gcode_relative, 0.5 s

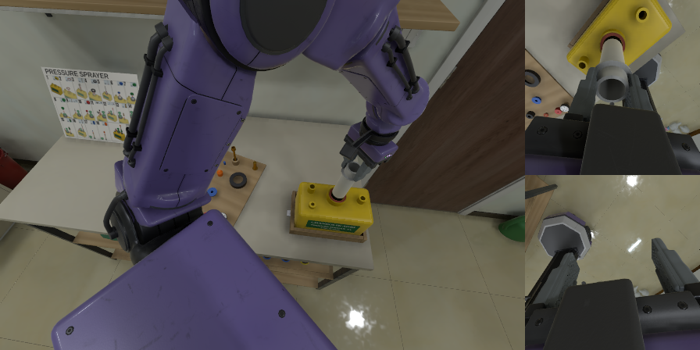R 416 -569 465, 0 0 -100, 0 -100 0, 94. L 484 134 301, 0 0 -100, -26 -96 0, 37. Base. Head 48 56. Camera 98 53 747, 37 42 -83, 74 -67 0

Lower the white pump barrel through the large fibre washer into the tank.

T2 G91 G1 X-0.3 Y0.1 Z-10.6 A0.0 B0.0 C0.0 S32.4
